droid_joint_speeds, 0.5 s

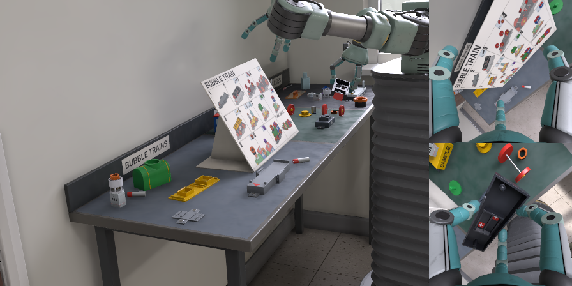R joints 81 32 -80 138 -152 121 37, 397 -86 139, 32 11 -94, -86 -39 -34, 63, tips 0 -46 147, 29 22 146, -29 22 146. L joints 111 59 -78 125 -137 128 -84, 458 301 332, 46 9 -89, -16 -97 -18, 142, tips 0 82 147, 71 -41 147, -71 -41 147. Torso joints 340. Base. Camera -551 1745 566, 63 -72 -29, -77 -64 -7

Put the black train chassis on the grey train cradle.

[0.00, -0.02, 0.00, -0.01, 0.00, 0.01, 0.00, 0.67, 0.000, 0.007, -0.002, -0.010, -0.005, -0.002, 0.008, -0.005, -0.002, -0.01, 0.01, 0.00, -0.01, 0.00, -0.01, -0.01, 0.00, 0.000, 0.000, 0.000, 0.000, 0.000, 0.000, 0.000, 0.000, 0.000, 0.000, 0.013, 0.055, 0.181]
